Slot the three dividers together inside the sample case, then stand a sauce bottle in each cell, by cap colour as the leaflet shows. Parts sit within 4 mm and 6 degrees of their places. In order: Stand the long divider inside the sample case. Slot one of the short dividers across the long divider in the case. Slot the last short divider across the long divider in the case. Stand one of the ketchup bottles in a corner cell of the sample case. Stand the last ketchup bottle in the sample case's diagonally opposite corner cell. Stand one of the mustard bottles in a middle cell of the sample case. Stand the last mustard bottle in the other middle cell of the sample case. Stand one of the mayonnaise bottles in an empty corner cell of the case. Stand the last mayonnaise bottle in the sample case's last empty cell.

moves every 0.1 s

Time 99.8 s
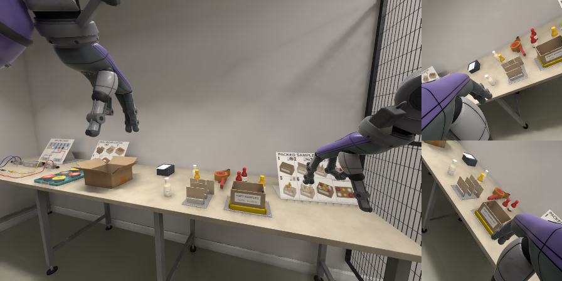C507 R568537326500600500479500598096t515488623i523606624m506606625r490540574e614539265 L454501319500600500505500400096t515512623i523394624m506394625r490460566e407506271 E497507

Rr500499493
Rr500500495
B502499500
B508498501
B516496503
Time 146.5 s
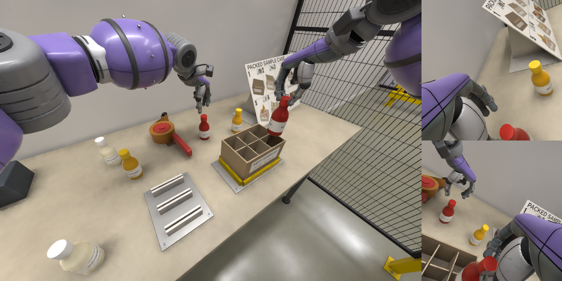C541 R551541341501600500463500593018t516529624i524562625m506562625r490542556e609533280 L492566376500600499467500405041t515481625i524426626m506425625r490459566e440514293 E493541

R501520499 L502519499t500495500i500506500m500505500
R501522499500500501500 L501519499t500495500i500506500m500505500
R500527499 L500519499t500496500i500506500m500505500
R500530500 L500515500t500495500i500506500m500505500
R500535500 L500508500t500495500i500506500m500505500
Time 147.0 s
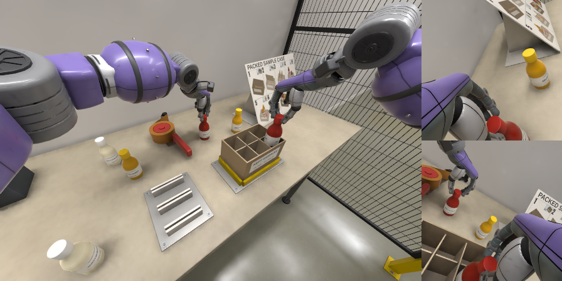C541 R551556340500600500463500593018t516529624i524562625m506562625r490542556e612538275 L493575376500600499468500405025t516474625i524435626m506432625r490459566e439518294 E493541

R500537500 L500502500t499495500i500506500m500505500
R500535500 Lt499499499i500502499m500505500
R500529500 Lt500500499m500505500
R500519500 Lt500493498i499505498m500502499
R500512499 Lt502481496i498510498m500505498r500500498
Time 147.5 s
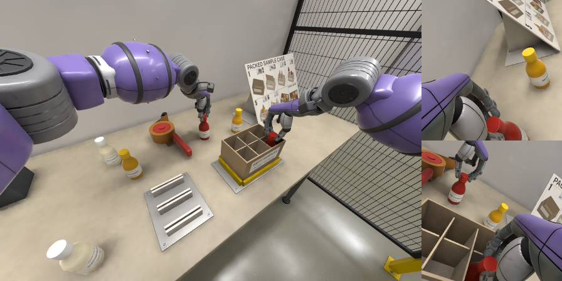C541 R551571340500600500463500593018t516529624i524562625m506562625r490542556e614543270 L493575376500600500468500405021t515473624i524438625m506437625r490459566e439518294 E493541

R500505499 Lt502476493i498512497m500507496r500500497
R500501500 Lm500508496r500500497
Lm499509496r500500497
Li498512496r500500497
R500500500t502521493i497489496m500490496r500501500 L500499500r500500497
